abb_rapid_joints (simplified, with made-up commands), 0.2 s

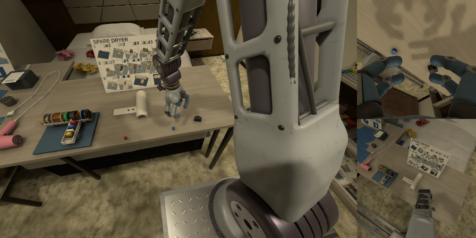R joints -16 28 121 -13 38 70, 719 86 79, -6 -16 -98, 74 -67 6, 46, tips 18 -31 131, 18 31 131, -18 31 130, -18 -31 130. Torso joints 394. Base. Camera 292 175 559, 62 -12 -78, -20 -98 0
MoveAbsJ [-15.8,28.4,120.7,-13.2,37.7,69.6], v10, fine, tool0;
g_MoveTo 45.8;
Set_thumb [18.5,-31.0,130.6];
Set_index [18.4,30.8,130.6];
Set_middle [-18.4,30.8,130.2];
Set_ring [-18.4,-30.9,130.5];
Set_torso [394.2];
Set_base [0.0,0.0,0.0];

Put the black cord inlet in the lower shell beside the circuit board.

MoveAbsJ [-11.5,27.6,122.3,-10.4,35.3,79.1], v150, fine, tool0;
g_MoveTo 46.3;
Set_thumb [18.5,-31.6,131.2];
Set_index [18.4,30.9,130.2];
Set_middle [-18.4,30.2,130.6];
Set_ring [-18.4,-31.0,130.1];
